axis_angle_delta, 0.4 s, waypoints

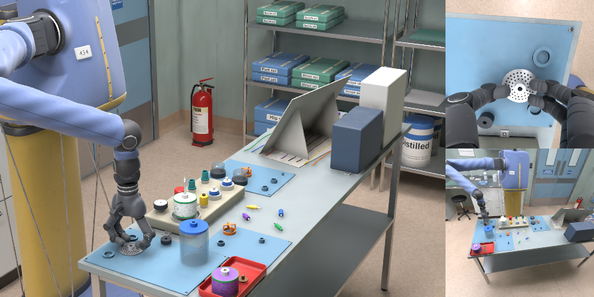R 603 -417 -19, 0 0 -100, -100 1 0, 30, tips 0 -27 159, 15 25 160, -15 25 160. Base. Camera 1766 -1876 1052, -46 80 -38, 87 50 0

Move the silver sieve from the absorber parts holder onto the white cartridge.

position: 0.0 0.1 -1.0; rotation: 0.27 -0.96 -0.06 0.3; gripper: 3.0; thumb: 0.0 0.0 0.0; index: 0.0 0.0 0.0; middle: 0.0 0.0 0.0
base: 0.0 0.0 0.0
